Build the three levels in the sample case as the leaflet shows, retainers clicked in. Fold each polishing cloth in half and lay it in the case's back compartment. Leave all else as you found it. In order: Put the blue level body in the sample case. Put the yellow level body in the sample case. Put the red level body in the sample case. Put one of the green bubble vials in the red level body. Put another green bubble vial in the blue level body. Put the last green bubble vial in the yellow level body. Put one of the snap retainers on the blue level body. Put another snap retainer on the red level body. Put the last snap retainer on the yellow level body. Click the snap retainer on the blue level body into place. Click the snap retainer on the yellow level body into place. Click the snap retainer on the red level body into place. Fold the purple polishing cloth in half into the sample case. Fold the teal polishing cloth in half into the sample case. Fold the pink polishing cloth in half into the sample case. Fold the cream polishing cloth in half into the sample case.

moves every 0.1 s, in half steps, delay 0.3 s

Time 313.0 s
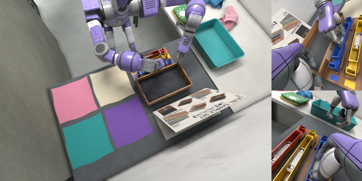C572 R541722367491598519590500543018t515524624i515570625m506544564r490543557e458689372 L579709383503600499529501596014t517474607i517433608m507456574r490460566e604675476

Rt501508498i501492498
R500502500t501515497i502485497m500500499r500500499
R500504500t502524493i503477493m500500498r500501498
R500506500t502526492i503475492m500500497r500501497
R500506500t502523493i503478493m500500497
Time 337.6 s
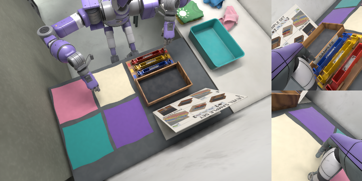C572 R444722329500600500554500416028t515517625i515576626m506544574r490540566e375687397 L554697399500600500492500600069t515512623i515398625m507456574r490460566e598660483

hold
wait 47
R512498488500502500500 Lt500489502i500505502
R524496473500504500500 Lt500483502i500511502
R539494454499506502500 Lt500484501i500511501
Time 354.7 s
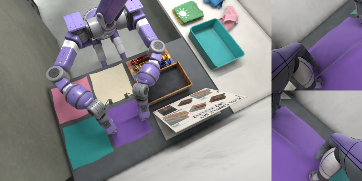C572 R473732266500600500554500416022t515519625i515568626m506544574r490540566e399688331 L518732285501600499472501596008t515470623i516438623m507456573r490460564e539690378

Rm500500497r500500497 Lt500503502i500498502m500500502r500500502
Rt501511497i501492498m500500497r500500497 Lt501497500i501504500m500500498r500499499
Rt500502500i500500501m500500497 Lt501496499i501505499m500500497r500500497
Rt500498501i499502502m500500497r500500497 Lt500498500i500502500m500500497r500500497
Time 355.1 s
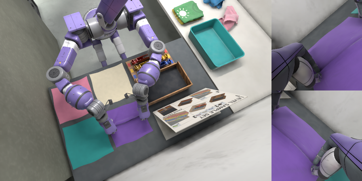C572 R473732266500600500554500416000t516539621i518549620m507544571r490540563e399689331 L518732284501600499472501596000t515464622i516442623m506456573r490460564e539690378

Rt500498501i499502502m500500497r500501497 Lt499512503i498487503m500501504r500501504
Rt500497501i499503502m500500497 Lt499514503i497485503m500501504
Rt500497502i499503502m500500497
Rm500500499r500501500 Lt499510501i498490501m500499502
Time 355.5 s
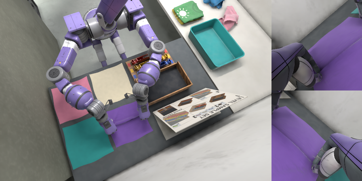C572 R473732266500600499554499416000t515537622i517551622m507544568r490541559e399689331 L518732284501600499472501596000t516462622i517444624m506456570r490460562e539690378

Rt500498501m500500502r500500502 L500500500
Rt500498501m500500503r500500503
Rm500500504r500499503
Ri500501501r500499502 Lt500499500i499499500
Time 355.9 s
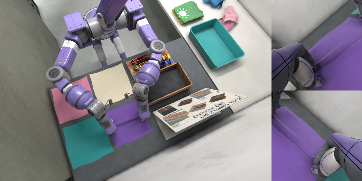C572 R473732266500600499554499416000t515536623i517553624m507544566r490542559e399689331 L518732285501600499472501596015t515475624i515432626m507456575r490460566e539690378

Rm500499502r500499502 Lt501496500i500500501
Rm500499502 Lt501495500i500501501
Li500502500
Rr500500501 Li500502500
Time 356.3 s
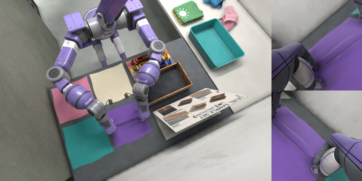C572 R473732266500600499554499416000t515536623i516554625m507544570r490541562e399689331 L517731285501600499472501596018t514477625i514430626m507456575r490460566e539690378

Li500503499
Rr500500501 Lt500497500i501505500
R500496500 Lt500494499i501509499
R500490500m500500501 L500504500
R500484500 Lt500494500i501508500
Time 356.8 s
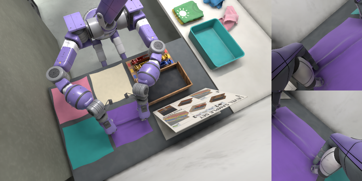C572 R473732266500600499554499416000t515535623i517553625m507543571r490540563e399689331 L518731285501600499472501596013t515473625i515433626m507456575r490460566e539690378

R500482500t500497500i499508500m499501503r500500502 Li501507500
Rt500494500i499511500 Lt500497500i501508499
Rr500500502 L500504500t500495500i501505499
Ri499506500 Lt500495500
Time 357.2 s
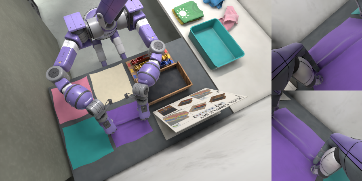C572 R473729266500600499554499416001t515534624i516555625m507543573r490540564e399688331 L518731284501600499472501596003t515466625i515439627m507456575r490460566e539690378

R500498500 Lt500495500
Lt499495500
Lt499494500
Rt500496500i500504500 Lt500494500
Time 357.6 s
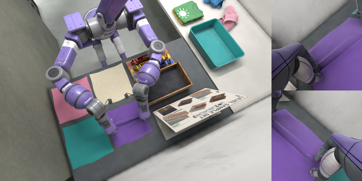C572 R473729266500600499554499416011t515528624i515565625m506544575r490540566e399687331 L518731284501600499472501596000t515462625i516442626m507456575r490460566e539690378

Rt500491500i500509500 Lt500494499
Lt500495498i501508498m500500499
Lt501487494i502517494m500500497r500499498
Lt502480491i504524490r500500497
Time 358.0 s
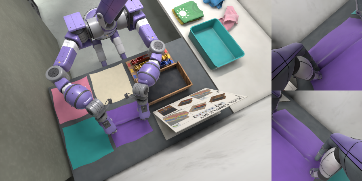C572 R473728266500600499554499416016t515525624i516568625m506544575r490540566e399687331 L518731284501600499472501596000t515458625i516441627m507456575r490460566e539690378

Lt503478490i505524489m500500497
Lm500500497r500500497
Lm500500497r500500497
Lm500500497
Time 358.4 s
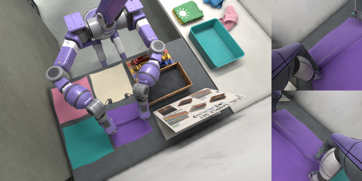C572 R473729266500600499554499416024t515519624i516574625m506544574r490540566e399687331 L518731284501600499472501596000t515457624i516444626m507456572r490460563e539690378

Lm500500497r500500497
Lm500500497
Lm500500497r500499497
L499498502m500500497
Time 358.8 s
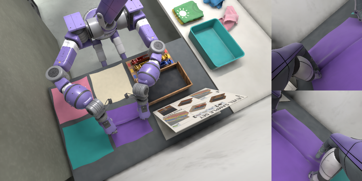C572 R473729266500600499554499416025t515519624i515574625m506544574r490540566e399687331 L518731284501600499472501596000t515457624i516444626m507456568r490460560e539690378

L499494502m500500497r500499498
L500490500r500499499
L500488500m500499498r500499499
L500488500r500499499
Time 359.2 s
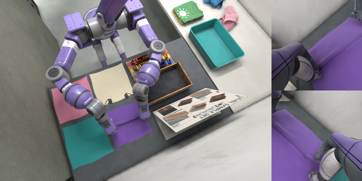C572 R473729266500600499554499416025t515519624i515574625m506544574r490540566e399687331 L518731285501600499472501596000t515457624i516444626m507456565r490459557e539690378

L500490500r500499499
L500494500
hold
hold
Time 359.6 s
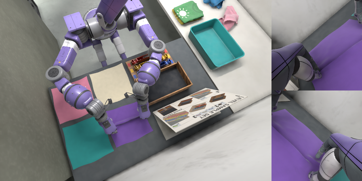C572 R473729266500600499554499416025t515519624i515574625m506544574r490540566e399687331 L518729285501600499472501596000t515457624i516444626m507455563r490458556e539689378

hold
R504502502
R507502503
R510502507
R512502507
R513506510
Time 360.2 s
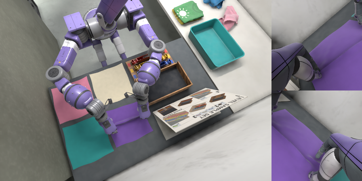C572 R474729266500600499554499416025t515519624i515574625m506544574r490540566e400687331 L518728285501600499472501596000t515457624i516444626m507455563r490457556e539689378

R512508507502500501500
R507512505
R502512501
R500510500
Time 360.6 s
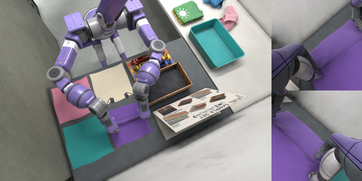C572 R476730268500600500554500416025t515519624i515574625m506544574r490540566e401688330 L518728285501600499472501596000t515457624i516444626m507455563r490457556e539689378

R500506500
R500504500
hold
hold
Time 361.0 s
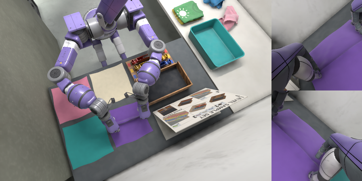C572 R476732268500600500554500416025t515519624i515574625m506544574r490540566e401689330 L518728285501600499472501596000t515457624i516444626m507455563r490457556e539689378

Rt500502500i499499500
Rt500504500i500496500
hold
Rt500504500i500496500
Rt500503501i500496500
Rt500503501i500496500
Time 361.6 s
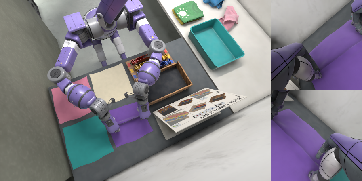C572 R476732268500600500554500416022t515521624i515573625m506544574r490540566e401689330 L518728285501600499472501596000t515457624i516444626m507455563r490457556e539689378

Rt500503500i500495500
Rt500505500i500495500
Rt500505500i500495500
Rt500505500i500494500
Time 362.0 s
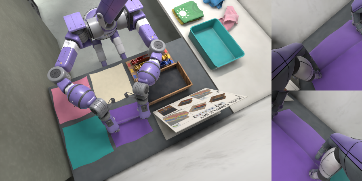C572 R476732268500600500554500416017t515525625i516569625m506544574r490540566e401689330 L518728285501600499472501596000t515457624i516444626m507455563r490457556e539689378

Rt500505500i500494500
Rt500505500i500493500
Rt500505500i501492499
Rt500505500i501490499
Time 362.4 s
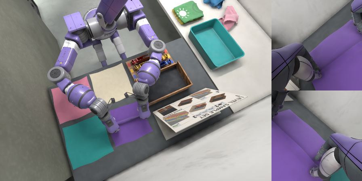C572 R476732268500600500554500416011t515529625i515567626m506544574r490540566e401689330 L518728285501600499472501596000t515457624i516444626m507455563r490457556e539689378

Rt500505500i501491499
Rt500505500i501493500
Rt500506499i501492499
Rt500506499i501491498
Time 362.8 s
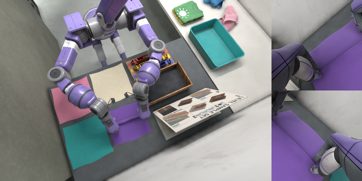C572 R476732268500600500554500416003t515534625i516560626m506544574r490540566e401689330 L518728285501600499472501596000t515457624i516444626m507455563r490457556e539689378

Rt499506500i501491498
Ri500496499
Rt499506499i500497499
Rt500506497i501490497
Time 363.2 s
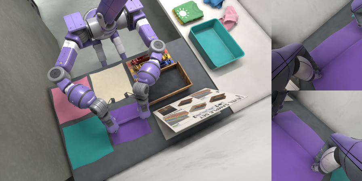C572 R476732268500600500554500416000t516540625i516555626m506544574r490540566e401689330 L518728285501600499472501596000t515457624i516444626m507455563r490457556e539689378

Rt501515494i503482494m501500497r500500498
Rt502523491i505475490r500500497
Rt502525490i505474489m500500497
Rm500500497r500500497
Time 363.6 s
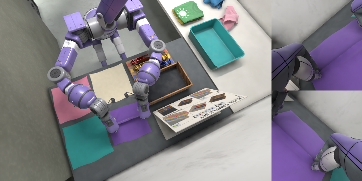C572 R476732268500600500554500416000t516540625i516554626m506544574r490540566e401689330 L518728285501600499472501596000t515457624i516444626m507455563r490457556e539689378

Rm500500497r500500497
Rm500500497
Rm500500497r500500497
Rm500500497
Rm500500497r500501497
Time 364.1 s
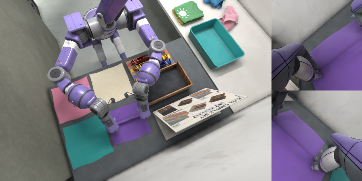C572 R476732268500600500554500416000t516540625i516554626m506544569r490540561e401689330 L518728285501600499472501596000t515457624i516444626m507455563r490457556e539689378

Rm500500497 L501498498
R500500500m500500497r500501498 L500496500
R500494500m500501498r500501498 L500494500
R500488500 L500492500
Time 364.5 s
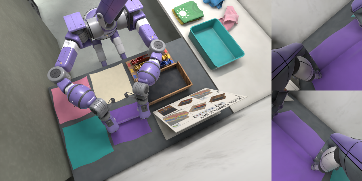C572 R476732268500600500554500416000t516540625i516554626m506544566r490541558e401689330 L518728285501600499472501596000t515457624i516444626m507455563r490457556e539689378

R501484498m500501499r500501499 L500490500
R501482498r500501500 L500488500
R500478500r500501500 L500486500
R500476500 L499484502
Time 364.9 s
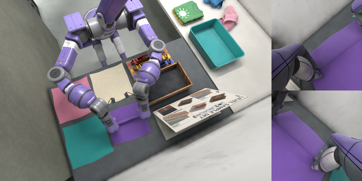C572 R476731268500600500554500416000t516540625i516554626m506545563r490542556e401688330 L518727285501600499472501596000t515457624i516444626m507455563r490457556e539688378

R500478500 L499484502
R501478498 L500484500
R500478500 L500484500
R500478500 L499484502
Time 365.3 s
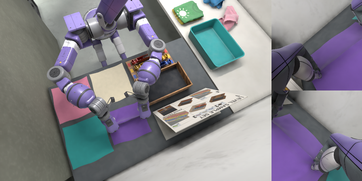C572 R476726268500600500554500416000t516540625i516554626m506545563r490543556e402686330 L518724285501600499472501596000t515457624i516444626m507455563r490457556e539686378

R500480500 L499484502
R501480498e501482503 L500484500
R501482498e504486500 L500486500
Re502492501 L500492500
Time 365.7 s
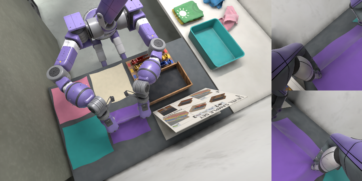C572 R476721268500600500554500416000t516540625i516554626m506545563r490543556e402685330 L517721285501600499472501596000t515457624i516444626m507455563r490457556e538685378

R502498501
hold
hold
hold
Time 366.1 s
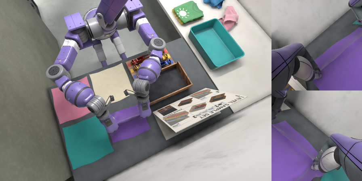C572 R476719267500600500554500416000t516540625i516554626m506545563r490543556e403682331 L518718285501600499472501596000t515457624i516444626m507455563r490457556e538684378

hold
R500492500 L500492500
R499482502 L499482502
R499470502 L499470502
R499464502 L499462502
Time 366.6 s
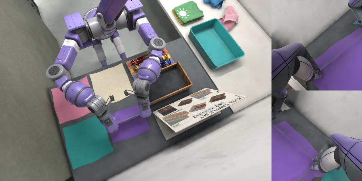C572 R477719268500600500554500416000t516540625i516554626m506545563r490543556e403682331 L517719285501600499472501596000t515457624i516444626m507455563r490457556e538684378

R500456500 L499456502
R499452502 L498454504
R498450504498500499500 L498450506498500499500
R498450506 L497450507
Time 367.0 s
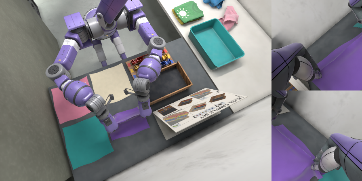C572 R477713268500600500554500416000t516540625i516554626m506545563r490543556e403680331 L517713285501600499472501596000t515457624i516444626m507455563r490457556e537681378

R496450509496500498500 L498450510496500498500e504468511
R495452511495500496500 L496452514496500498500
R494456513495500496500 L496456515496500500500
R494462513494500498500 L494462513496500500500
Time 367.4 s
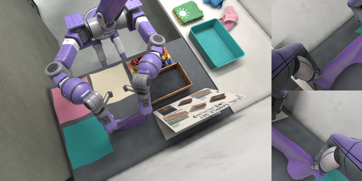C572 R476703268500600499554499416000t516540625i516554626m506545563r490543556e404677331 L517703286501600498472502596000t515457624i516444626m507455563r490457556e536676378

R495468511494500498500 L498468510496500498500
R496478509 L496478509496500498500
R498488504e493490506 L498488506
hold
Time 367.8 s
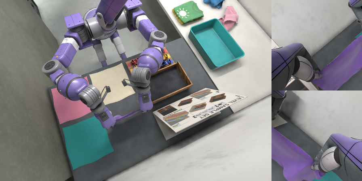C572 R475694271503600496554495416000t516540625i516554626m506545563r490543556e402673332 L516694289501600495472505596000t515457624i516444626m507455563r490457556e537671380

hold
hold
hold
hold
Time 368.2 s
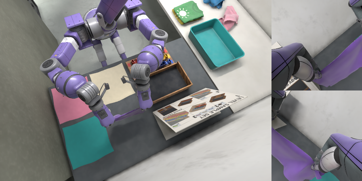C572 R475691272503600494554493416000t516540625i516554626m506545563r490543556e401671333 L516691290502600493472507596000t515457624i516444626m507455563r490457556e538670381

hold
hold
hold
hold
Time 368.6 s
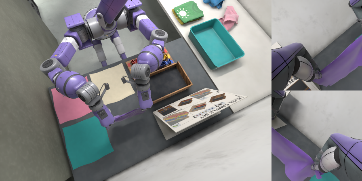C572 R475691272503600494554493416000t516540625i516554626m506545563r490543556e401672333 L516691290502600493472507596000t515457624i516444626m507455563r490457556e538670381

hold
hold
hold
hold
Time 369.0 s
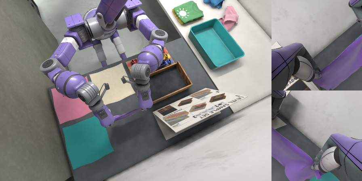C572 R475691272503600494554493416000t516540625i516554626m506545563r490543556e401672333 L516691290502600493472507596000t515457624i516444626m507455563r490457556e538670381

hold
hold
hold
hold
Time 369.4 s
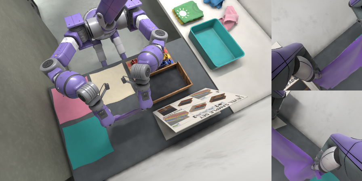C572 R475691272503600494554493416000t516540625i516554626m506545563r490543556e401672333 L516691290502600493472507596000t515457624i516444626m507455563r490457556e538670381

hold
hold
hold
hold
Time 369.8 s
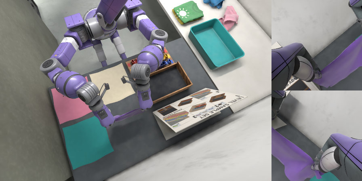C572 R475691272503600494554493416000t516540625i516554626m506545563r490543556e401672333 L516691290502600493472507596000t515457624i516444626m507455563r490457556e538670381

hold
hold
hold
hold
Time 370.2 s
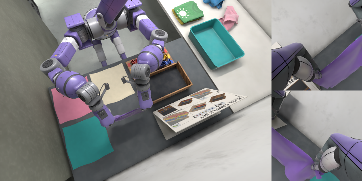C572 R475691272503600494554493416000t516540625i516554626m506545563r490543556e401672333 L516691290502600493472507596000t515457624i516444626m507455563r490457556e538670381

hold
hold
hold
hold
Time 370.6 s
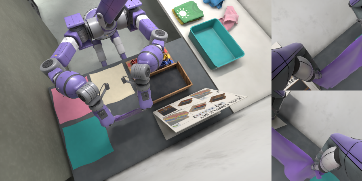C572 R475691272503600494554493416000t516540625i516554626m506545563r490543556e401672333 L516691290502600493472507596000t515457624i516444626m507455563r490457556e538670381

hold
R502488505496500498500 L500488504498500499500
R504476511495500496500 L502476510494500498500
R506460518492500494500 L506460518490500498500
R508452523492500494500 L509454524490500498500
R518452534492500494500 L519452537490500498500
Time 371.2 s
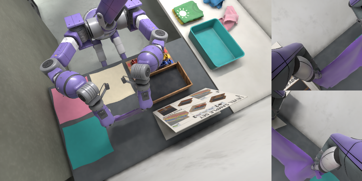C572 R475691272504600494554493416000t516540625i516554626m506545563r490543556e401671333 L516691290502600493472507596000t515457624i516444626m507455563r490457556e538670381

R529460545492500494500 L528460547491500496500
R540474554 L539474556e558492547
R544490556 L544490556e555496545
R545500557 L545498557
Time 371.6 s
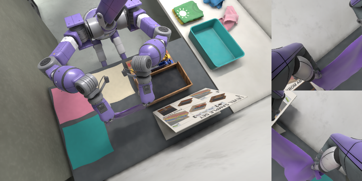C572 R478681278508599487553485417000t516540625i516554626m506545563r490543556e400668334 L519680296504599485472516595000t515457624i516444626m507455563r490457556e547666388

R546500559e521482502 L547500557
R546500559 L546500559
R546500559 L546500559
R545500557 L545500557
